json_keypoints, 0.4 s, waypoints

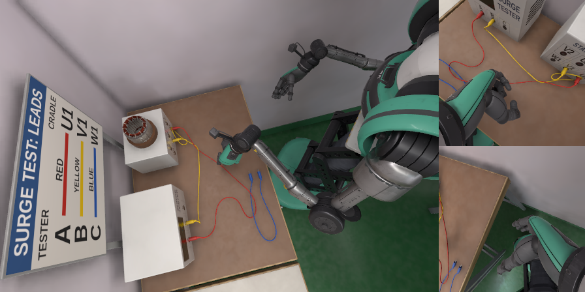R 340 -25 943, -15 85 -51, 64 -31 -71, 96, tips 15 -12 123, 21 106 124, 4 106 125, -13 107 122, -28 104 102. L 440 320 968, 54 -38 -75, 13 -84 52, 15, tips 17 -26 107, 17 -68 108, 6 -43 74, -10 -40 66, -21 -39 59. Base. Camera 239 531 1751, 25 -26 -93, -85 -53 -9
{"right": {"points": [358.8, -126.8, 1003.5, 303.5, -7.2, 983.7, 377.3, -42.9, 901.7], "thumb": [15.0, -12.0, 123.1], "index": [21.1, 105.7, 124.2], "middle": [4.0, 106.2, 125.3], "ring": [-12.5, 106.7, 121.6], "little": [-28.1, 104.4, 102.2]}, "left": {"points": [375.1, 366.0, 1058.0, 442.4, 305.7, 977.1, 437.7, 334.8, 959.0], "thumb": [16.9, -26.0, 106.6], "index": [17.2, -67.7, 107.8], "middle": [6.2, -43.4, 73.9], "ring": [-10.1, -39.7, 65.7], "little": [-21.2, -39.0, 59.5]}, "base": [0.0, 0.0, 0.000]}

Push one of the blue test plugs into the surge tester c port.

{"right": {"points": [358.8, -126.4, 1003.7, 303.5, -6.8, 983.8, 377.4, -42.5, 901.8]}, "left": {"points": [322.0, 374.3, 1042.8, 364.3, 312.3, 947.6, 373.3, 344.3, 937.1], "thumb": [17.0, -25.8, 106.0], "index": [17.0, -68.1, 107.9], "middle": [6.2, -43.0, 72.7], "ring": [-10.2, -39.9, 64.9], "little": [-21.9, -39.9, 58.6]}, "base": [0.0, -0.1, 0.000]}
